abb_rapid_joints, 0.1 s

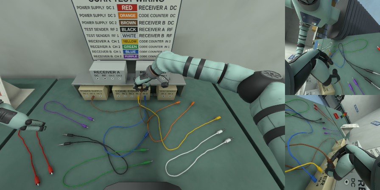R joints 90 40 -75 80 119 -58 -25, 560 8 150, 18 0 -98, 0 100 0, 3, tips 16 27 92, 15 47 93, 6 38 53. L joints 100 120 -103 123 164 -74 -93, 332 353 201, 32 -12 -94, 35 94 -1, 8, tips 14 -24 90, 15 -55 92, 5 -36 62. Torso joints 229. Base. Head 0 39. Camera 152 2 553, 68 0 -73, 0 -100 0
T_ROB_R: MoveAbsJ [89.6,39.6,-74.9,80.0,119.4,-58.3,-25.2], vmax, fine, tool0;
T_ROB_R: g_MoveTo 3.2;
T_ROB_R: Set_thumb [16.2,26.8,91.6];
T_ROB_R: Set_index [15.3,47.0,92.6];
T_ROB_R: Set_middle [5.5,38.2,53.1];
T_ROB_L: MoveAbsJ [99.8,120.5,-103.2,122.8,163.8,-74.5,-93.4], vmax, fine, tool0;
T_ROB_L: g_MoveTo 8.2;
T_ROB_L: Set_thumb [14.4,-24.5,90.3];
T_ROB_L: Set_index [14.8,-54.6,91.8];
T_ROB_L: Set_middle [4.8,-36.0,61.8];
Set_torso [229.2];
Set_base [0.0,0.0,0.0];
Set_head [0.0,39.0];

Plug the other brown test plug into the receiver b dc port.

T_ROB_R: MoveAbsJ [89.4,36.9,-73.0,73.6,121.3,-60.7,-31.0], vmax, fine, tool0;
T_ROB_R: g_MoveTo 0.2;
T_ROB_R: Set_thumb [18.2,49.0,76.5];
T_ROB_R: Set_index [20.6,27.2,76.7];
T_ROB_R: Set_middle [5.5,37.5,53.8];
T_ROB_L: Set_thumb [14.8,-24.6,90.3];
T_ROB_L: Set_index [14.4,-55.0,91.6];
T_ROB_L: Set_middle [5.2,-36.2,61.5];
Set_base [0.0,-0.1,0.0];
